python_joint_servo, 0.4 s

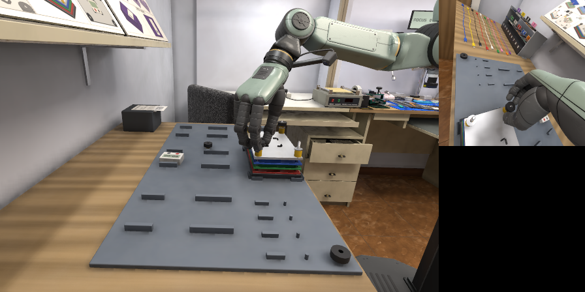R joints -10 7 93 26 -74 -46, 559 184 98, -1 1 -100, 59 81 0, 29, tips 19 32 149, 31 80 150, 8 80 150, -13 50 75. Torso joints 788. Base. Camera 570 716 281, 14 -92 -36, -99 -16 3
arm.servo_j([-0.168, 0.122, 1.629, 0.459, -1.290, -0.796])
arm.gripper.move(0.029)
arm.move_thumb(0.019, 0.032, 0.149)
arm.move_index(0.031, 0.080, 0.150)
arm.move_middle(0.008, 0.080, 0.150)
arm.move_ring(-0.013, 0.050, 0.075)
torso.move(0.788)
base.move(0.000, 0.000, 0.000)

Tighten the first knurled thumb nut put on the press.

arm.servo_j([-0.158, 0.122, 1.680, 0.461, -1.344, -0.789])
arm.gripper.move(0.027)
arm.move_thumb(0.019, 0.033, 0.149)
arm.move_index(0.031, 0.079, 0.150)
arm.move_ring(-0.013, 0.049, 0.080)
